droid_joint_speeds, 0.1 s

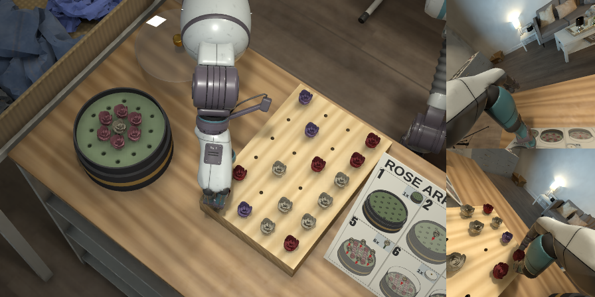R joints -6 89 47 108 85 -58 10, 673 -553 85, 1 0 -100, 99 15 1, 14, tips 21 33 153, 23 81 155, 9 54 87. L joints 116 8 -42 89 36 -115 47, 831 -53 295, 0 0 -100, -100 0 0, 119, tips 21 13 152, 30 -130 154, 6 -130 154. Torso joints 283. Camera 1224 -335 1441, -43 -16 -89, -30 95 -3

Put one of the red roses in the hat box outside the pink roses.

[0.12, 0.03, 0.08, -0.01, 0.08, -0.19, -0.01, 1.00, 0.000, 0.000, 0.000, 0.000, 0.000, 0.000, 0.000, 0.003, -0.015, 0.00, 0.00, 0.00, 0.01, 0.00, 0.00, 0.00, 0.00, 0.000, 0.000, 0.000, 0.000, 0.000, 0.000, 0.000, 0.000, 0.000, 0.000]
